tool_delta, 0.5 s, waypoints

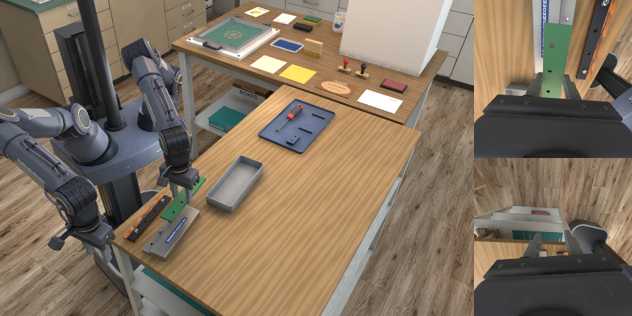R -357 885 619, 0 100 0, -90 0 44, 46. L -163 910 849, 1 100 1, -89 0 46, 41. Camera 996, 0 66 75, 100 -1 0

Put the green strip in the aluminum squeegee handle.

R500500500 L591529532500501499490
